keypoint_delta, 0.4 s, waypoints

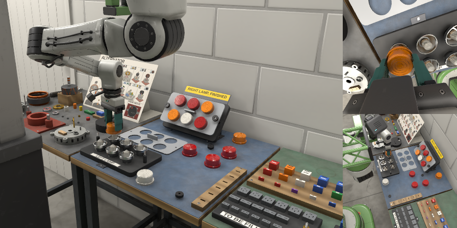R -220 511 1246, 0 100 0, 70 0 -71, 53. Base. Camera 613, 1 35 94, 100 -2 0

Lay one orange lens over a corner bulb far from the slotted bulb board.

R500528500504499497498499504 B500500500
